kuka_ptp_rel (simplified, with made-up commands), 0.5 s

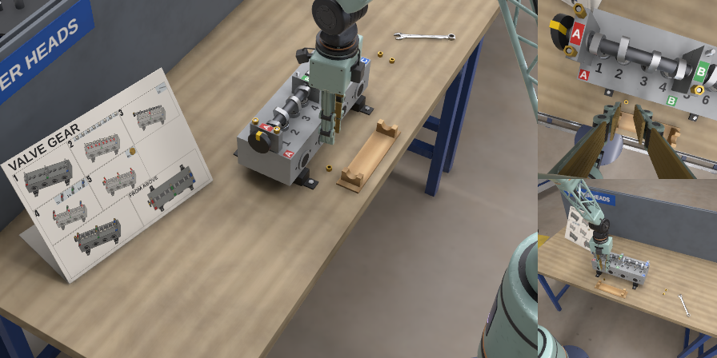R joints 11 27 123 0 30 -19, 626 -114 134, 0 0 -100, 15 -99 0, 30. Torso joints 120. Camera 59 1106 1438, 35 -58 -74, -86 -51 0

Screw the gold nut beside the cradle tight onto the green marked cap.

PTP_REL {A1 -0.25, A2 5.99, A3 2.29, A4 -0.53, A5 -8.39, A6 -1.36}
